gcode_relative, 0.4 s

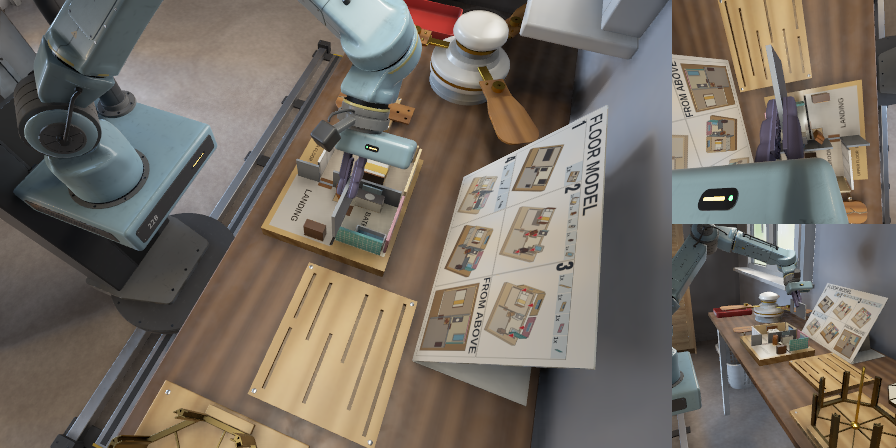R 593 17 238, 1 -58 -81, -100 1 -1, 4. Base. Camera 694 -287 688, -18 47 -87, 93 36 0

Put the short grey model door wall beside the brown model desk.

G91 G1 X-24.6 Y48.9 Z-71.5 A0.0 B0.0 C0.0 S0.0
